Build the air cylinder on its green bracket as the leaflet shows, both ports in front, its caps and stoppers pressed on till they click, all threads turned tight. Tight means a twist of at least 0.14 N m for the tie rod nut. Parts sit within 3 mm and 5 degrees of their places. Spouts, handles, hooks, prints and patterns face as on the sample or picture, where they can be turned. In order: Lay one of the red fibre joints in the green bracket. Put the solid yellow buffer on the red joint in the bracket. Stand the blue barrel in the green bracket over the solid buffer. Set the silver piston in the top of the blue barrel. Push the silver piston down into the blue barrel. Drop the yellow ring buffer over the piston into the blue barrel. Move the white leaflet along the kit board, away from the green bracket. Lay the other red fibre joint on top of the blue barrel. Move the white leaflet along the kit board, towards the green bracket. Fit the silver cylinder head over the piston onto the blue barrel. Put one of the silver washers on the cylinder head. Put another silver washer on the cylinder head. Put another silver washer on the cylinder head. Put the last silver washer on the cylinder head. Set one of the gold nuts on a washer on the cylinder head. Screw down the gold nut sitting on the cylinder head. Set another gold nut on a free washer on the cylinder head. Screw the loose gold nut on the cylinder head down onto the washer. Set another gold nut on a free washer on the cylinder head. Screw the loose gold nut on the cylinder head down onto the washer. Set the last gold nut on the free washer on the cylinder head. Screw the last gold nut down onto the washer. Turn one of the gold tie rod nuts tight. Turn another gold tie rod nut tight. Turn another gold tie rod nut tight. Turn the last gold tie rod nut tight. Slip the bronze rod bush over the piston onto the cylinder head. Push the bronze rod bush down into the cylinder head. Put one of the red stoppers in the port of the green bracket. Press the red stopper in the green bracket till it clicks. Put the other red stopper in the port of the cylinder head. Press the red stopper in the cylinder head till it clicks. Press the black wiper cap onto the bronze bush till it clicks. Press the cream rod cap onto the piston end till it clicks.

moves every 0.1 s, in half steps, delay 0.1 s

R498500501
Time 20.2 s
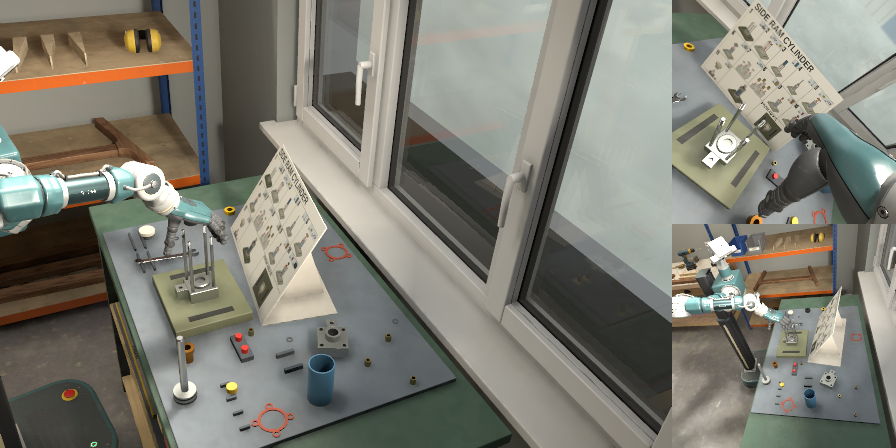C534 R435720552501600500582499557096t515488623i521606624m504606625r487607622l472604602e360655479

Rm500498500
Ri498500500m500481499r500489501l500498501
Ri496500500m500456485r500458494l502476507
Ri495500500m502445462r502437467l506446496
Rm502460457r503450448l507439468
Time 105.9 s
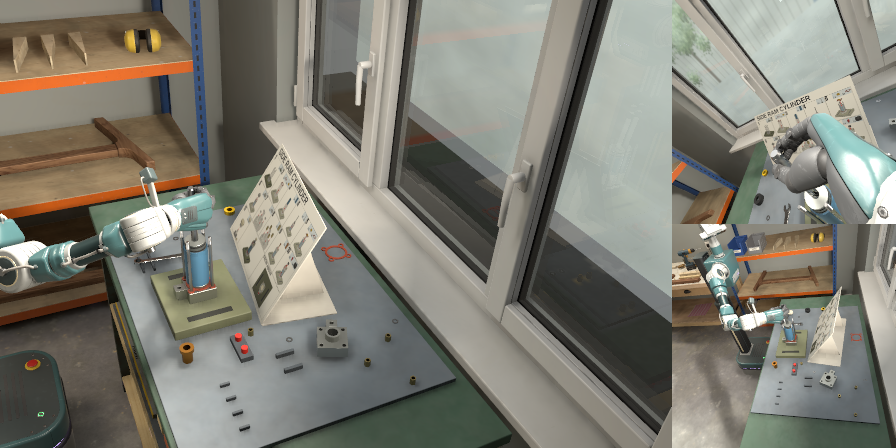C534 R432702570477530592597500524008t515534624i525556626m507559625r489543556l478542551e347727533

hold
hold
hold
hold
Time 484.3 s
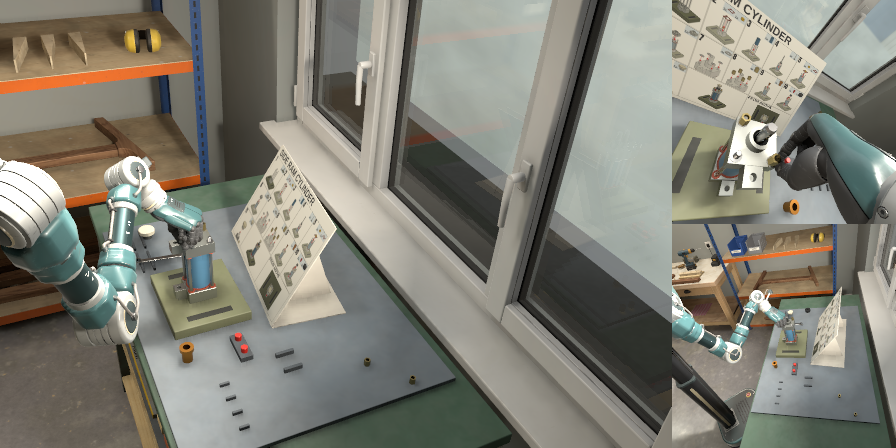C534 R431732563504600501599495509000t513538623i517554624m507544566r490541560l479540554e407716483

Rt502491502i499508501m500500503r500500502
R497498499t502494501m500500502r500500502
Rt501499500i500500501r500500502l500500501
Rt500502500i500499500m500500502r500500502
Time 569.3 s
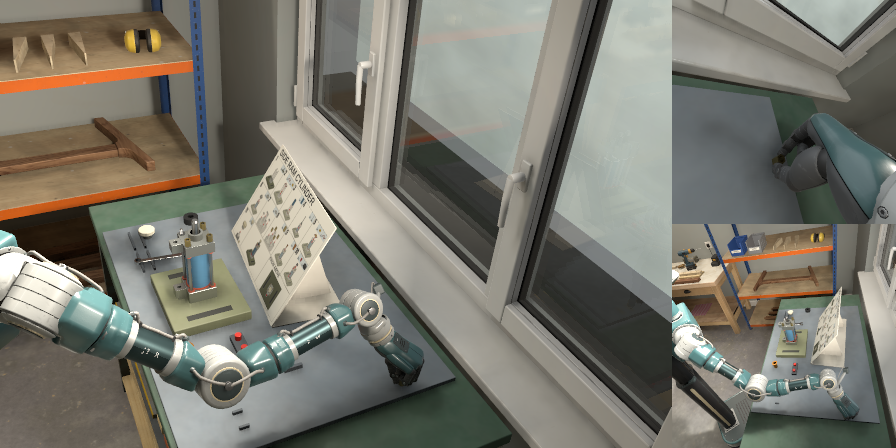C534 R549776507500600500597500476001t515535624i516558625m506544564r490541557l478541551e456738464

R410482453
R407482452501500502500m500501500r499501499l500501500
R410484453
R420484458
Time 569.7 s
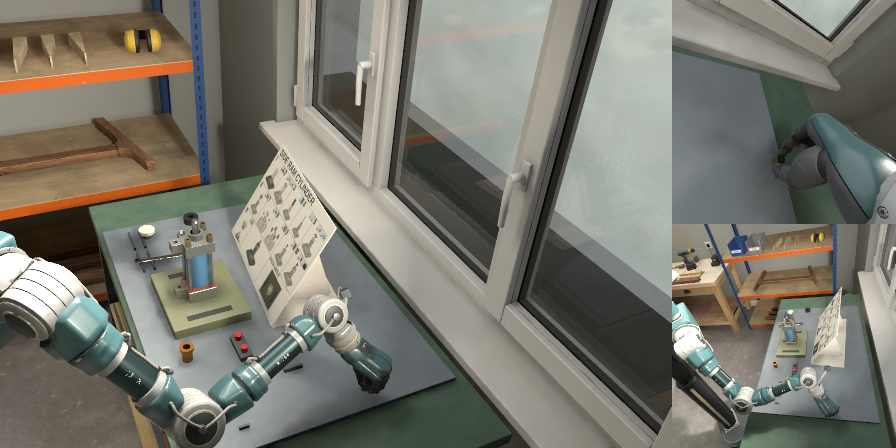C534 R531773498500600500597500477001t515535624i516558625m506545563r490542556l478542551e447748448

R431486465
R448490474
R464494483
R482496491
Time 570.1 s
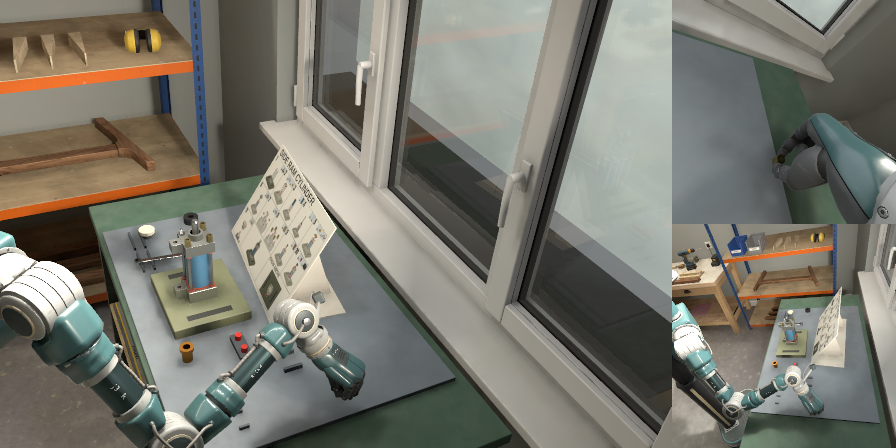C534 R520771492500600500597500477002t515535624i516558625m506545563r490542556l478542551e440751441

hold
hold
hold
hold
hold
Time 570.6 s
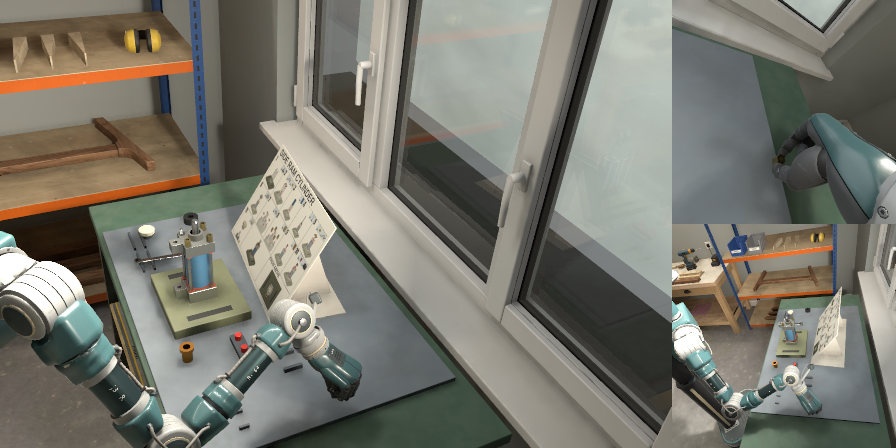C534 R519771492499600500597501477002t515535624i516558625m506545563r490542556l478542551e440752441

hold
R498500501
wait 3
R497494499
R497486499e502486499
R497472499e502472499
R497462499e502460499
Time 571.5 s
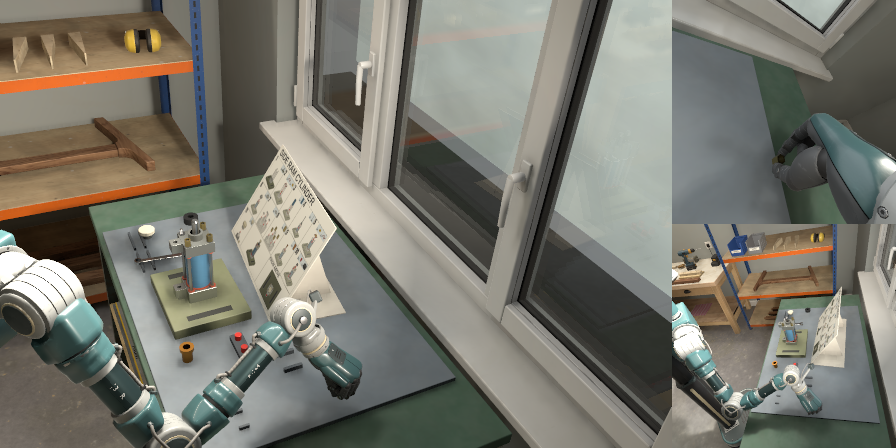C534 R519768492499600500597501477002t515535624i516558625m506545563r490542556l478542551e440749441

R497452499e504456501
R497446499e505454502
R497448499e503454501
R497452499e503454501
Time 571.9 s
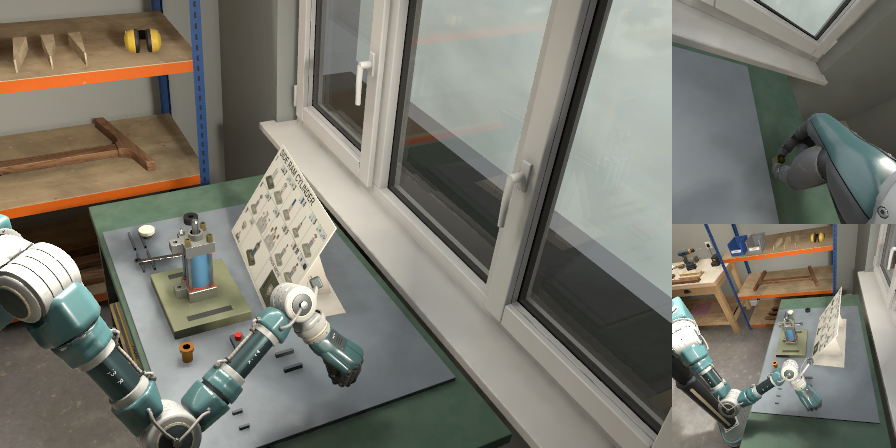C534 R519758492499600500597501477002t515535624i516558625m506545563r490542556l478542551e441740441

R497454499e503454501
R497454499e503456501
R497456499e503456501
R497458499e502456499
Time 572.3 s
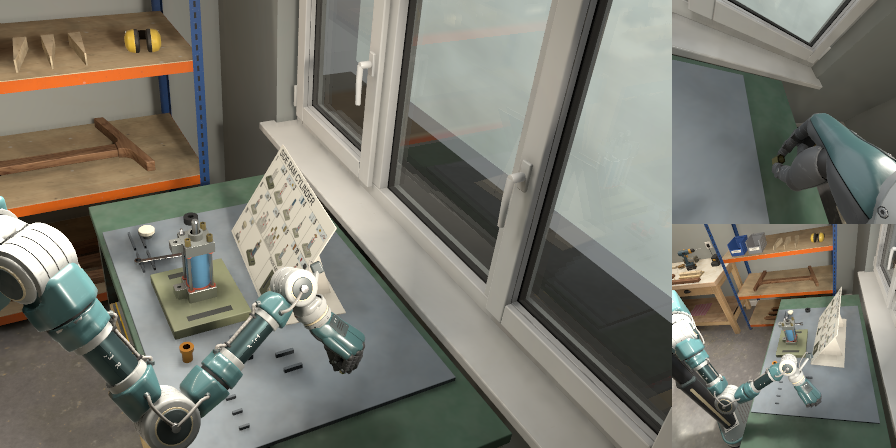C534 R519749492499600500597501477002t515535624i516558625m506545563r490542556l478542551e441731441

R497456499e502456499
R497456499e503456501
R497456499e501458502
R497456499e501458502
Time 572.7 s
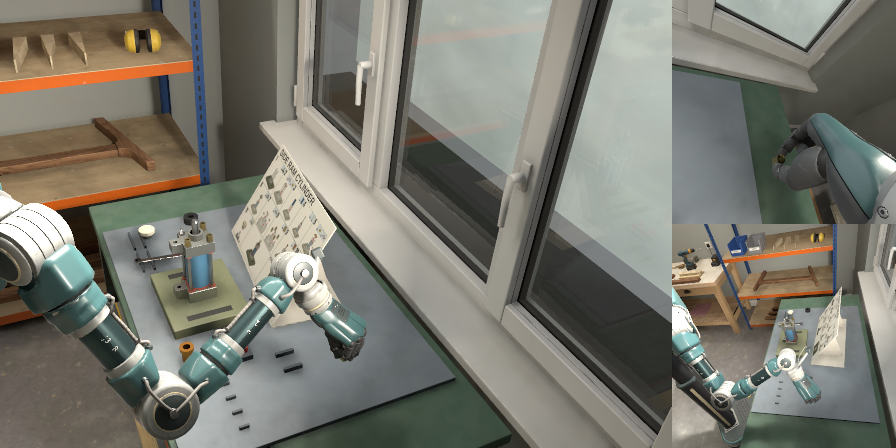C534 R519740492499600500597501477002t515535624i516558625m506545563r490542556l478542551e441722441

R497458499e503456501
R497456499e503456501
R497458499e503456501
R497462499e500458500
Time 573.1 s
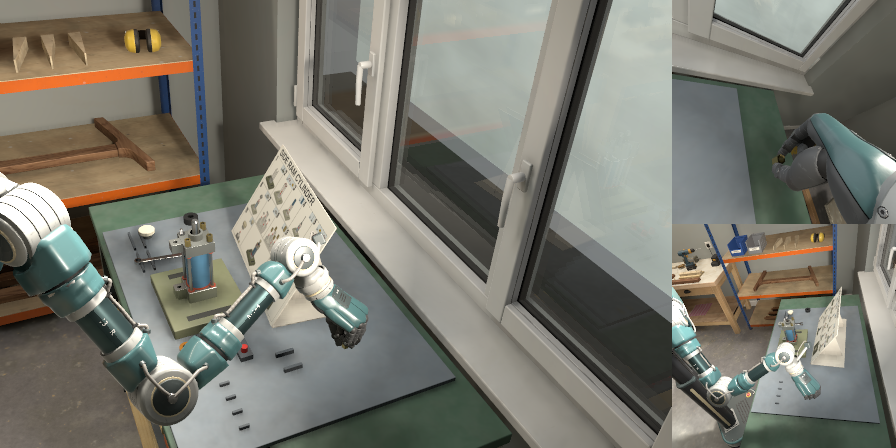C534 R519731492499600500597501477002t515535624i516558625m506545563r490542556l478542551e441713441

R496474499e497464499
R496488499e497480499
hold
hold
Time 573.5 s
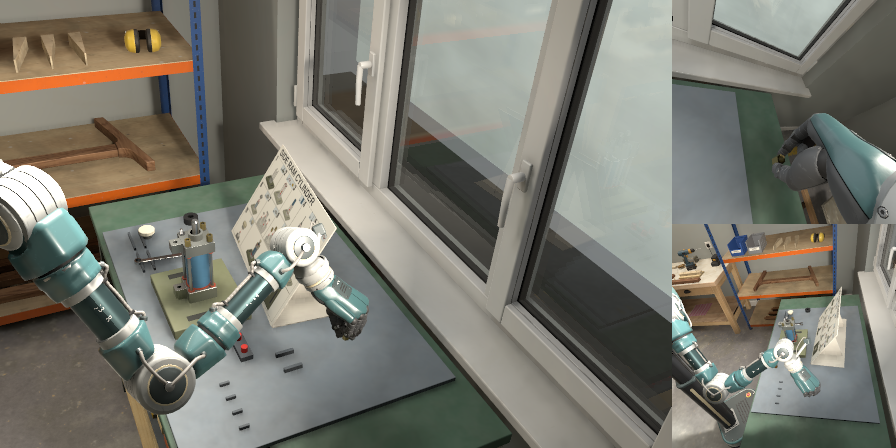C534 R519728492499600500597500477002t515535624i516558625m506545563r490542556l478542551e440708441

hold
hold
hold
B502503500
B507508500
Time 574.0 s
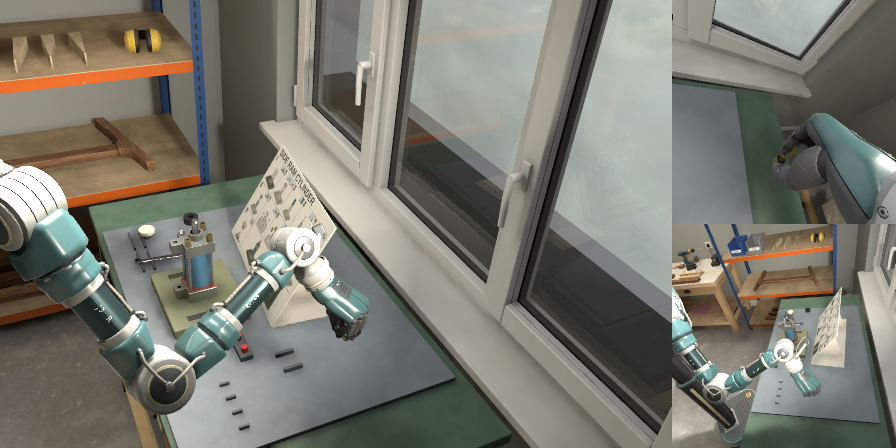C534 R519728492499600500597501477002t515535624i516558625m506545563r490542556l478542551e440708441

B513516500
B520523500
B525530500
B530535500
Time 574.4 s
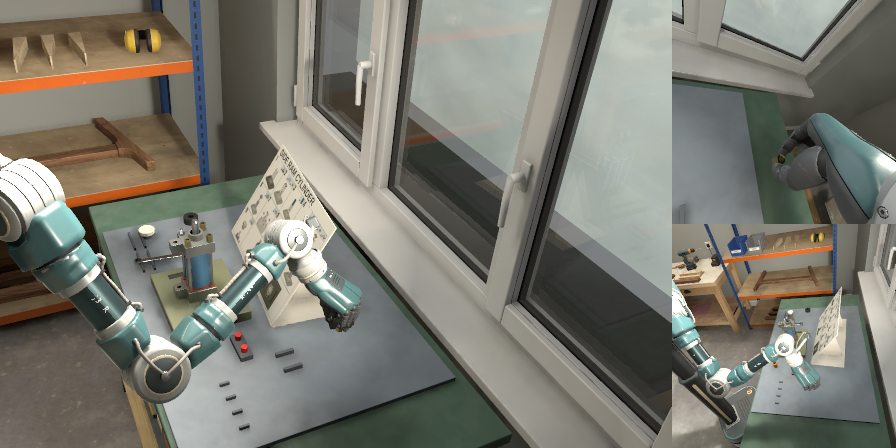C534 R514728502500600500597500477002t515535624i516558625m506545563r490542556l478542551e435708451

B533540500
B537545500
B540549500
B544552500
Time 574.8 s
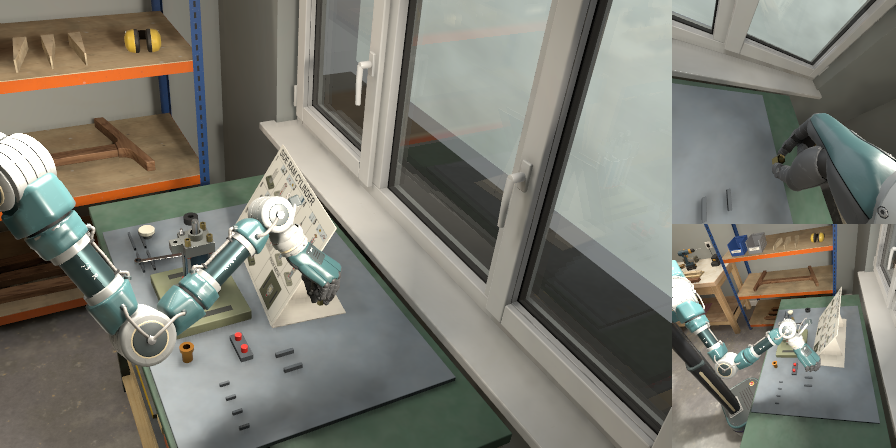C534 R503728523499600500597501477002t515535624i516558625m506545563r490542556l478542551e424708472

R498498501 B545554500
B547555500
B547555500
B547555500
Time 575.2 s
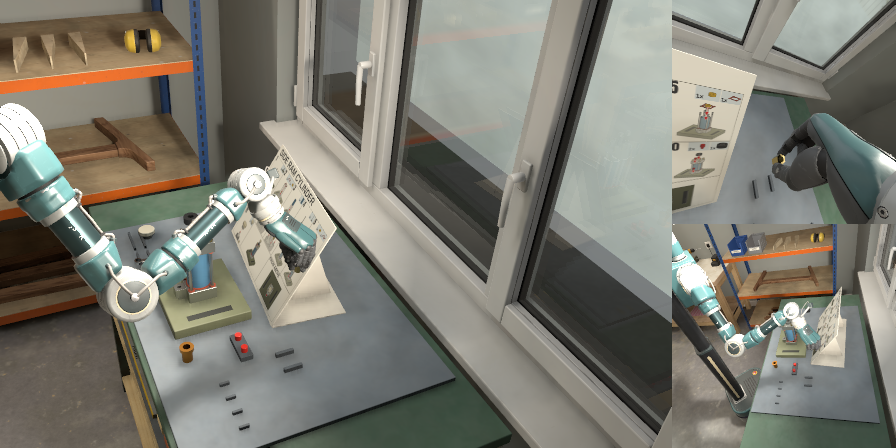C534 R490728550499600500597500477002t515535624i516558625m506545563r490542556l478542551e411708499

B545555500
B543553500
B541550500
B539546500
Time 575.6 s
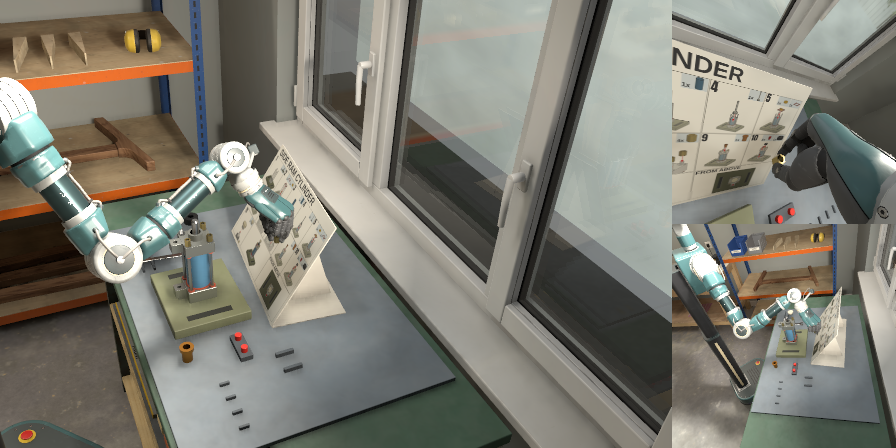C534 R476728576500600500597500477002t515535624i516558625m506545563r490542556l478542551e397708525

B535541500
B531536500
B526530500
B521525499
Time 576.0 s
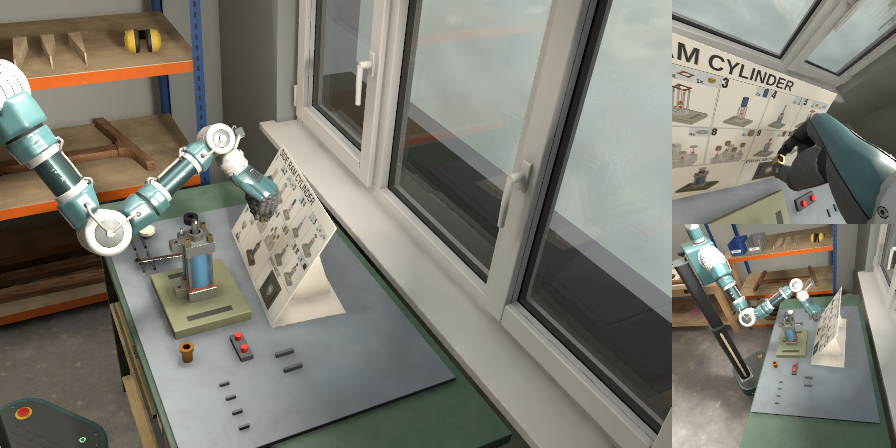C534 R467728595499600500597500477002t515535624i516558625m506545563r490542556l478542551e388708543

B515518500
B509512500
hold
hold
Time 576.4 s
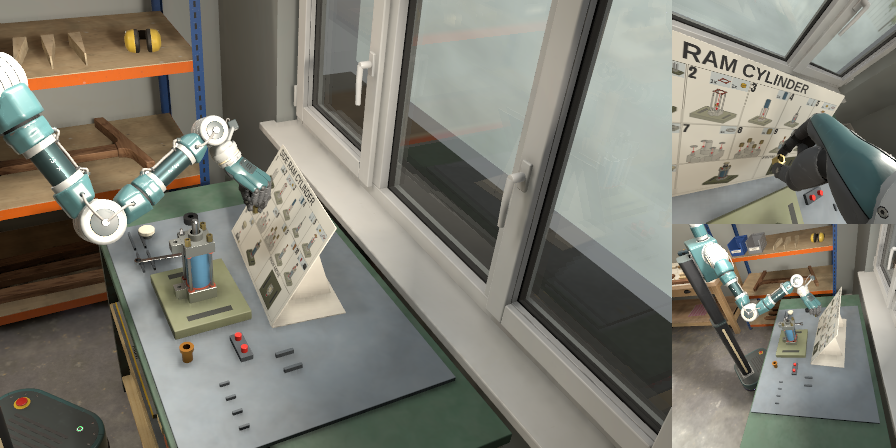C534 R464728601499600500597500477002t515535624i516558625m506545563r490542556l478542551e385708550

hold
hold
hold
hold
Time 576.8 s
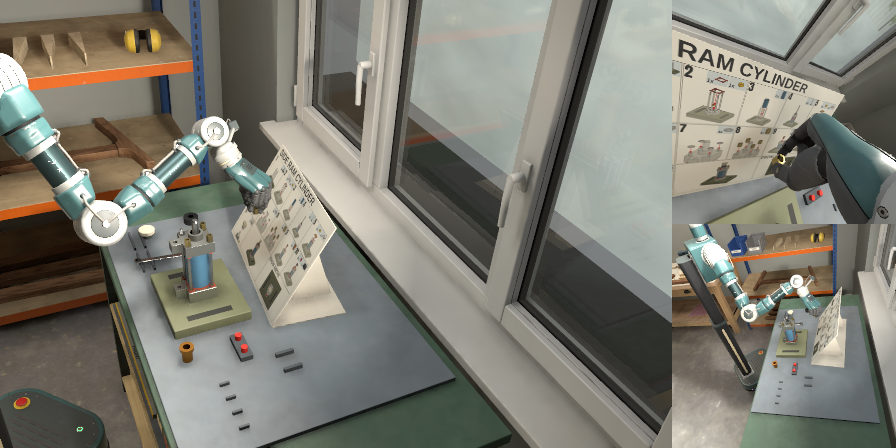C534 R464728600499600500597501477002t515535624i516558625m506545563r490542556l478542551e385708549

hold
hold
hold
R495496498500494500500
R490494497500486500500
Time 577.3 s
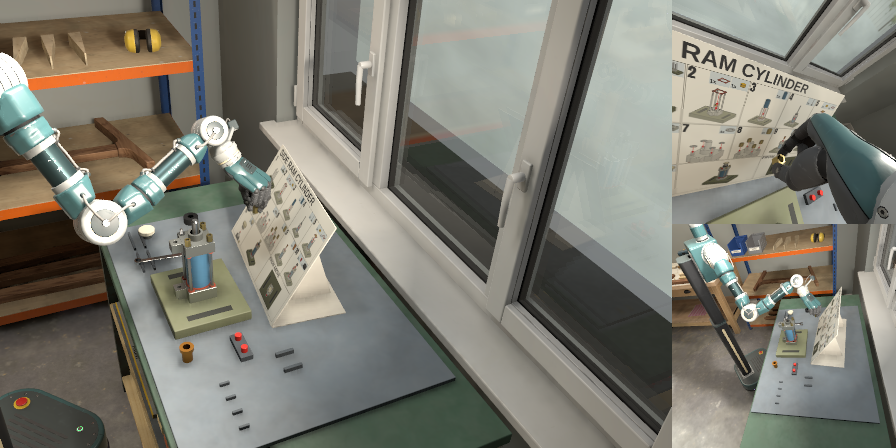C534 R464728601499600500597501477002t515535624i516558625m506545563r490542556l478542551e385708549

R487492494500476500500
R484492491500468500500
R483492489500464500500
R483492489500462500500
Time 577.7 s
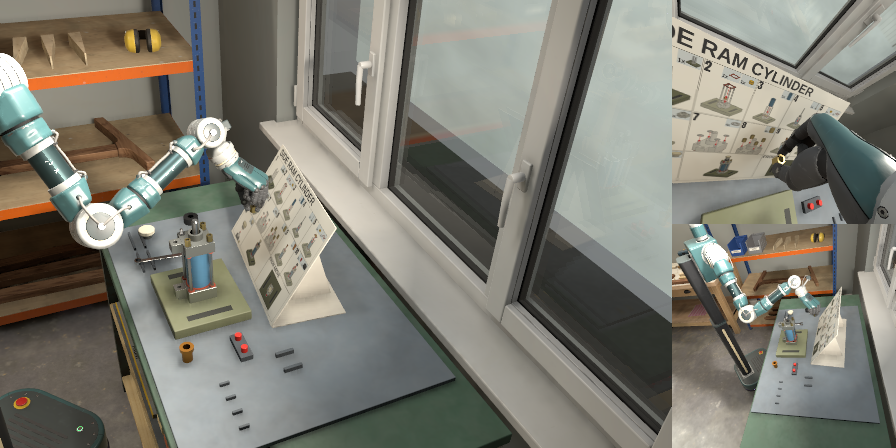C534 R462727599499600499600501495002t515535624i516558625m506545563r490542556l478542551e383708542

R482492490502460499500
R482492490502460499500
R482492490500462500500
R482492490500462500500
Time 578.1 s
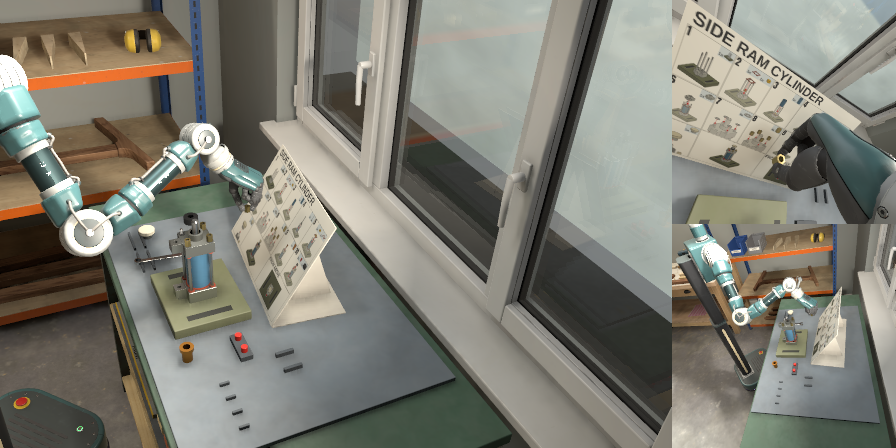C534 R459725597500600500597500524002t515535624i516558625m506545563r490542556l478542551e381706533

R482492490500460500500
R482490490500460500500
R482490490500462500500
R482492491500462500500
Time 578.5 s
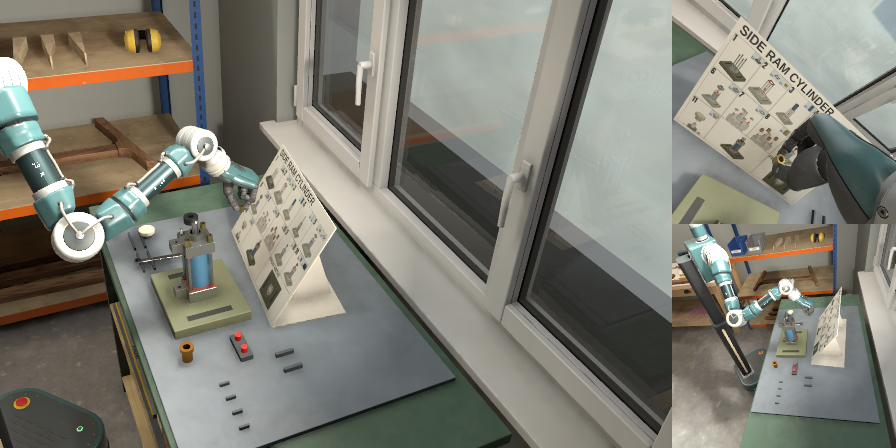C534 R455724596500600499586501550002t515535624i516558625m506545563r490542556l478542551e381702525

R482492491500460500500
R482492490500460500500
R482492490500462500500
R482492490501462502500
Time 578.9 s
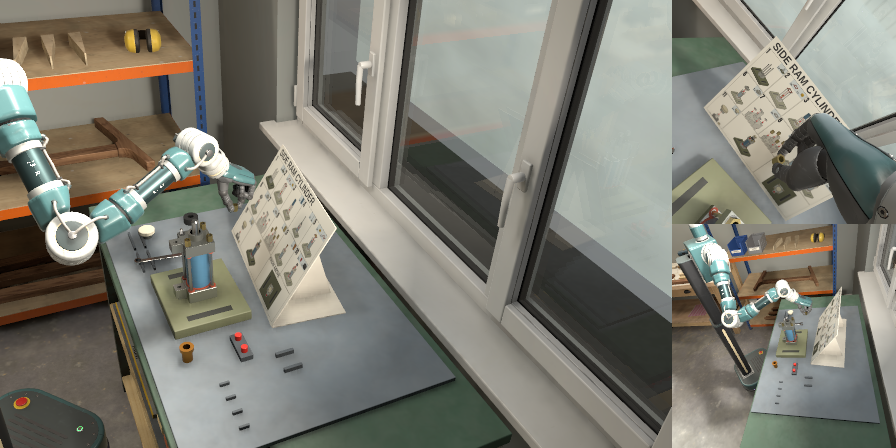C534 R452722594500600499569500573002t515535624i516558625m506545563r490542556l478542551e381698519

R482492491501460502500
R482494491500460500500
R482494491500462500500
R482492491500462500500
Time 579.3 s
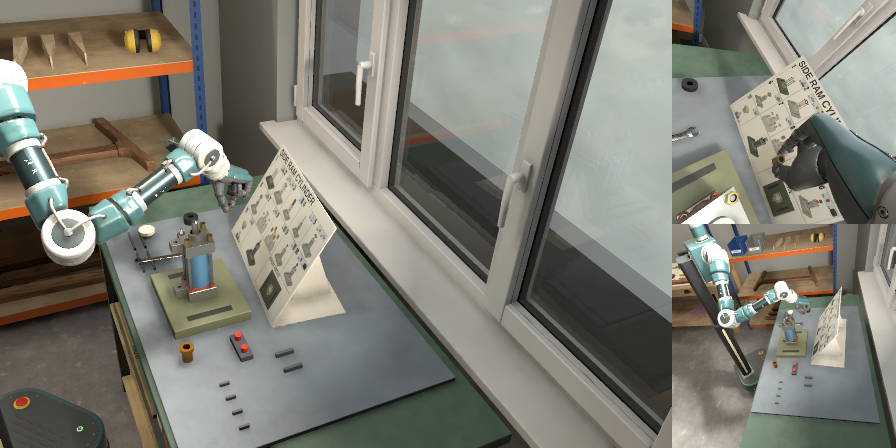C534 R449721592500600499546500589002t515535624i516558625m506545563r490542556l478542551e382695516

R482490491500460500500
R482492490500460500500
R482494490500462500500
R482492491500462500500
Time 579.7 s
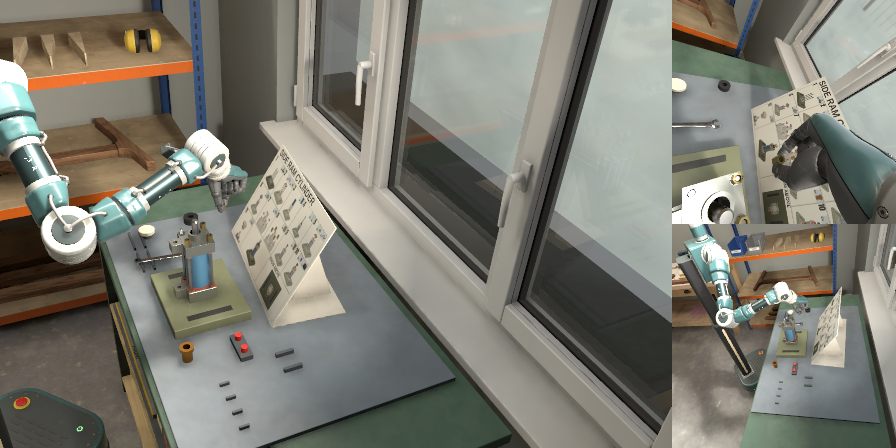C534 R445719590501600500519500598002t515535624i516558625m506545563r490542556l478542551e384691514

R482492491501460502500
R482492491499460503500
R482492491498462501500
R482492491500462500500
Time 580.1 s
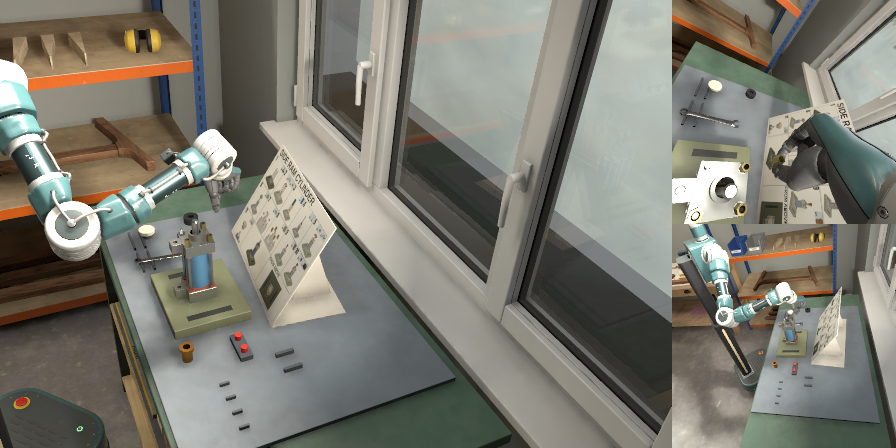C534 R442718588500600500490500600002t515535624i516558625m506545563r490542556l478542551e387688514

R482492490500460500500
R482492490500460500500
R482492491498462501500
R482492491498462501500
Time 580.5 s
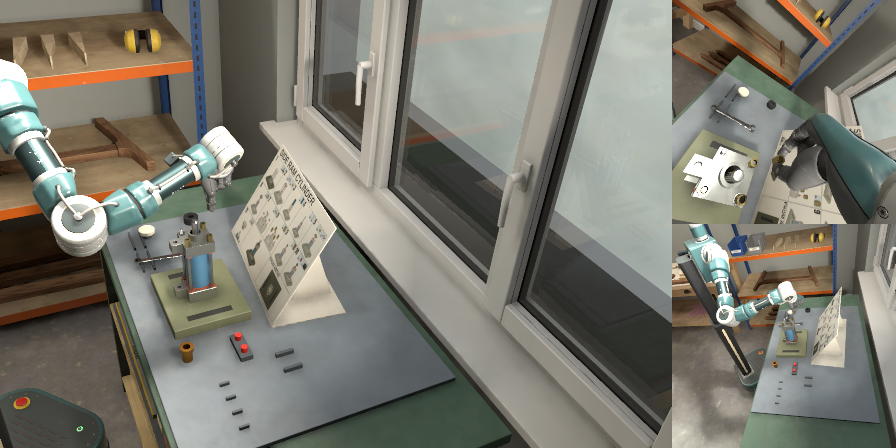C534 R439716586501600500463500593002t515535624i516558625m506545563r490542556l478542551e391685514

R482492491500462500500
R482492491500460500500
R482492491500460500500
R482490491500462500500
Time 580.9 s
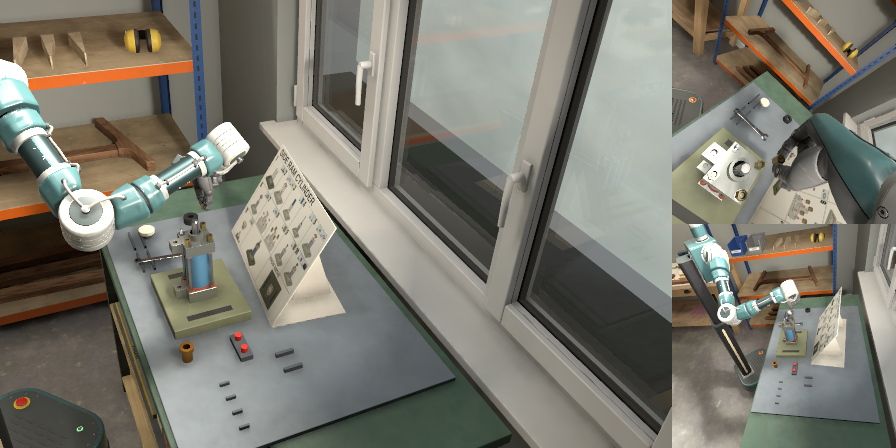C534 R435715584501600500438501579002t515535624i516558625m506545563r490542556l478542551e394682515

R482492490501462502500e524462496
R482492490498460501500e527450493
R483492489498460501500e529444492
R482492491500462500500e525454498
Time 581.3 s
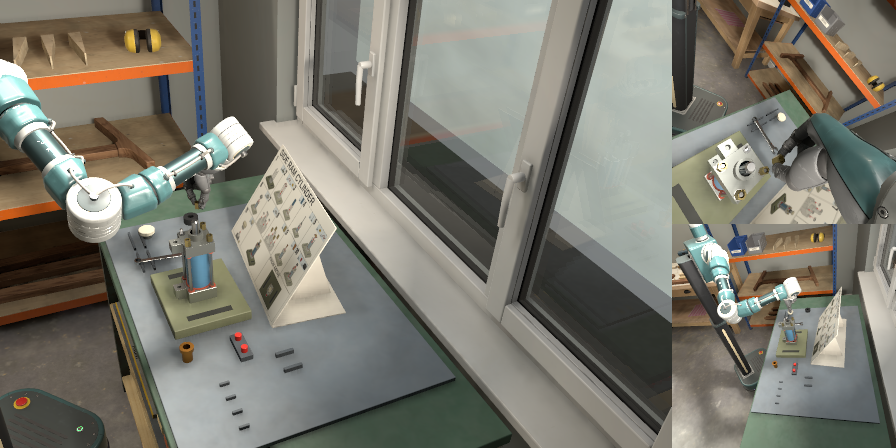C534 R432713582501600500419501558002t515535624i516558625m506545563r490542556l478542551e399673514

R482494491500462500500e522460501
R482496491500462500500e522458503
R485496493501462502500e523460507
R487498492501460502500
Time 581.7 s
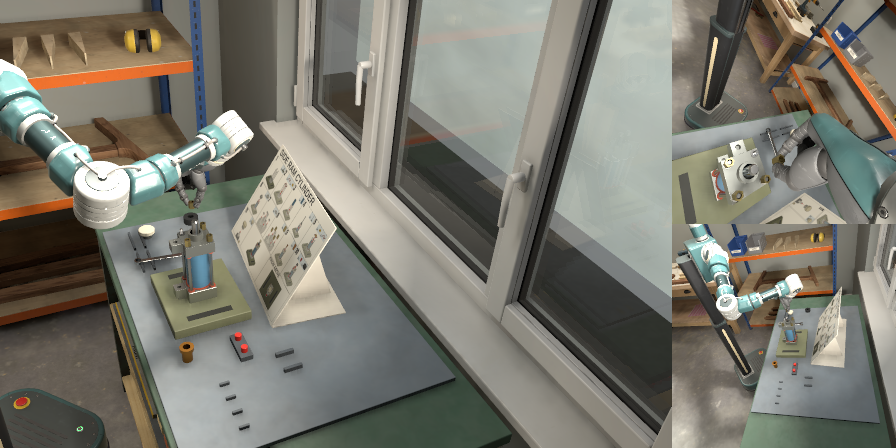C534 R429712581501600500406501533002t515535624i516558625m506545563r490542556l478542551e403665514

R487500492500460500500
R485502493498462501500
R487502494498462501500
R487502494500460500500
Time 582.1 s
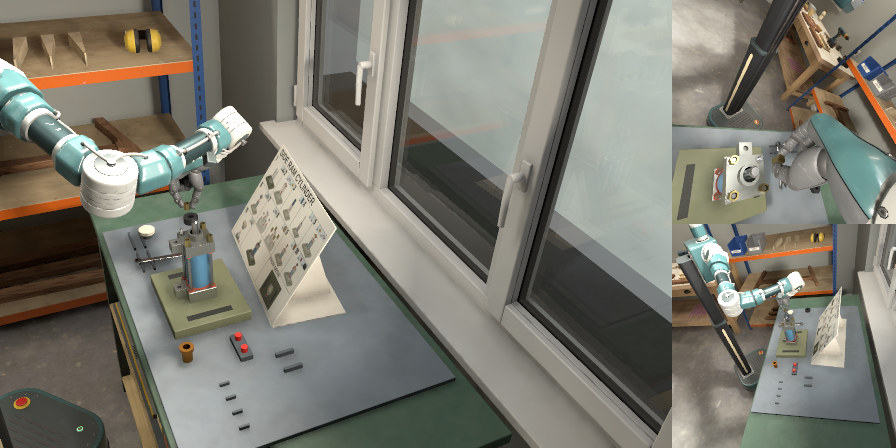C534 R427713579500600500400500505002t515535624i516558625m506545563r490542556l478542551e406661516

R488504496500460500500
R488506496500462500500
R490510495500462500500e515476512
R492510494500462500500
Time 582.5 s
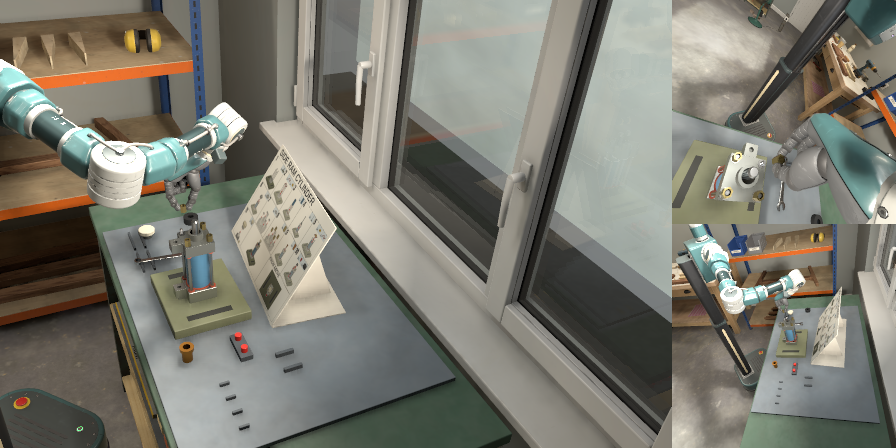C534 R425714578500600500403500477002t515535624i516558625m506545563r490542556l478542551e409658519

R490512495500460500500
R490512497500460500500
R492514496500462500500
R492516496500462500500
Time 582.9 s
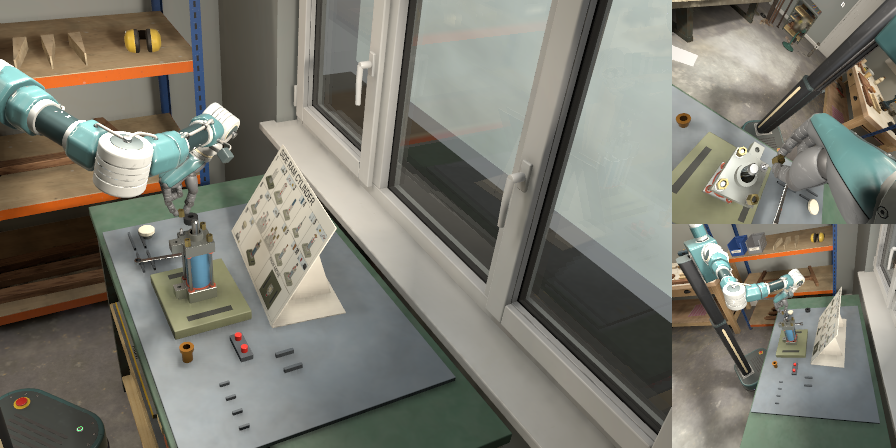C534 R423717578500600500413500450002t515535624i516558625m506545563r490542556l478542551e412654522

R494516496500464500500
R495514498500468500500
R496510499500476500500t503511496r500501500
R495506498500484500500
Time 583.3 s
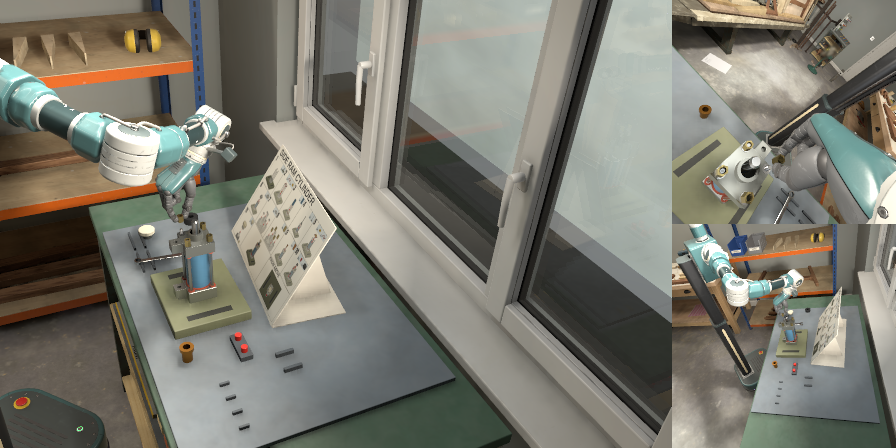C534 R423720577500600500428500430002t515535624i516558625m506545563r490542556l478542551e414650525

R495502498500492500500
hold
hold
hold
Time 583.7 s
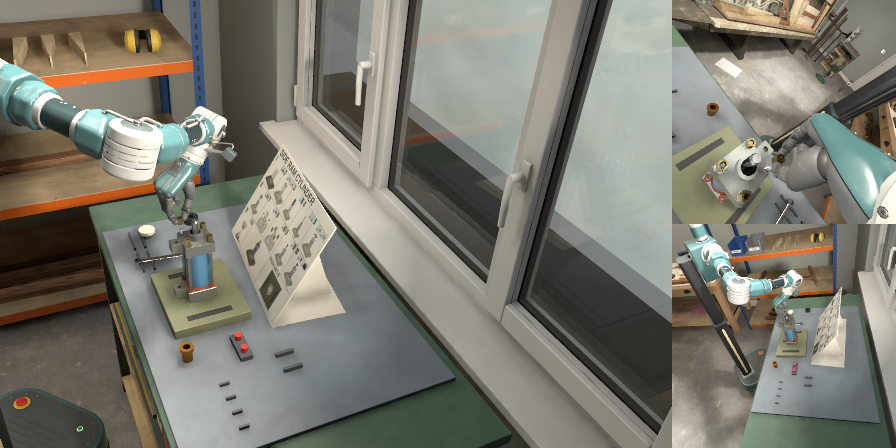C534 R422721577500600500432500427001t517535624i516558625m506545563r490543556l478542551e414650525

R498508505501500502500t500511497e510480516
R499516509499500504500
R499520509498498505500
R498518507498500505500
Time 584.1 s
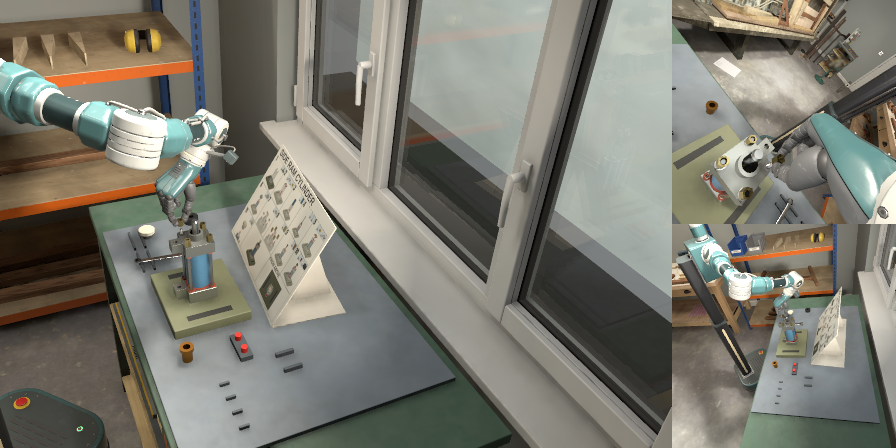C534 R423724578497600499432497426002t516535624i516558625m506545563r490543556l478542551e417644530

hold
hold
R497498499500500500500
hold
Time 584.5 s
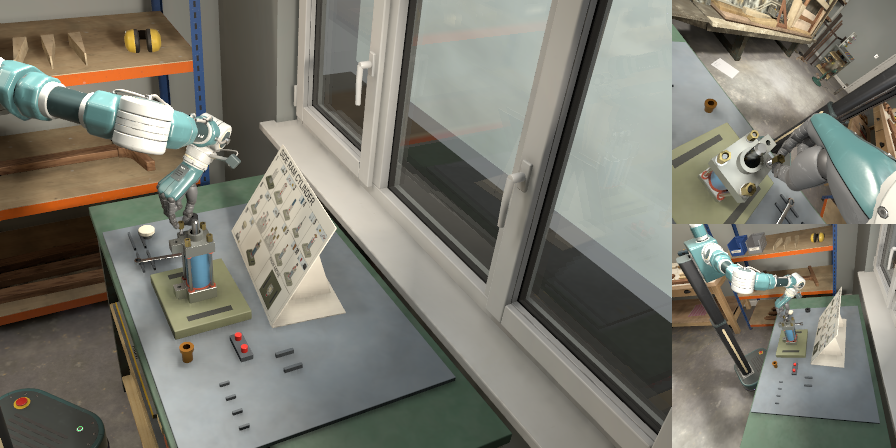C534 R423725579496600498432496427002t516535624i516558625m506545563r490543556l478542551e418641533

hold
R496500499
R495502498
R497504497
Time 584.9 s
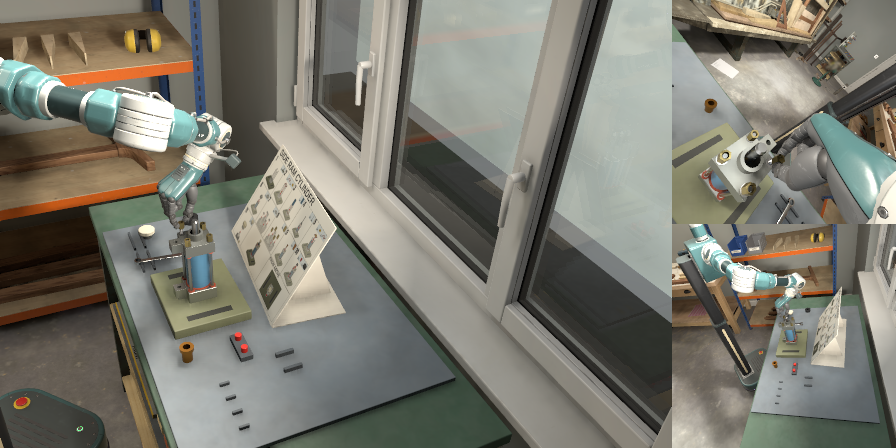C534 R423726579496600498432496427002t516535624i516558625m506545563r490543556l478542551e419640533

R497506499
R497508499
R497508499
R497508499
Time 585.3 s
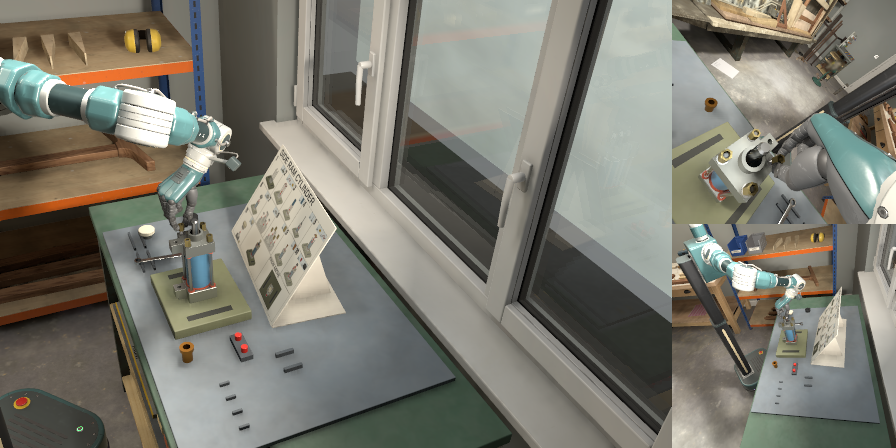C534 R423727579496600498432496427002t516535624i516558625m506545563r490543556l478542551e419639535

hold
hold
hold
hold
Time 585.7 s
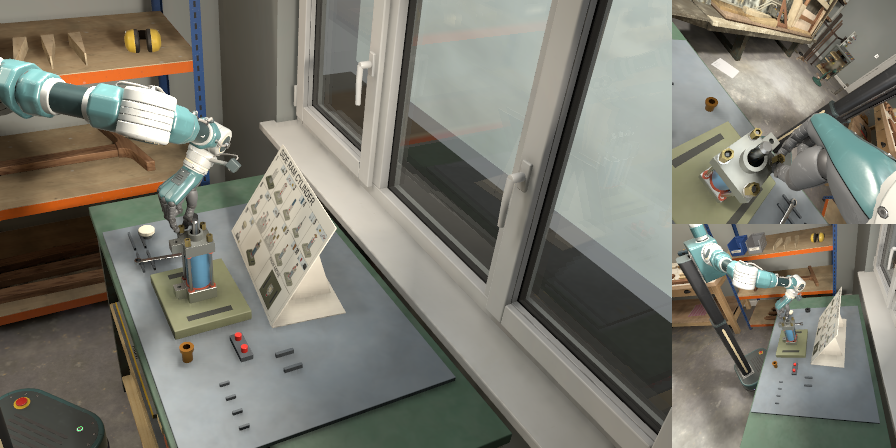C534 R423728579496600498432496427001t516536624i516559625m506545563r490543556l478542551e420638536

hold
Rt500510497i502488496
hold
hold
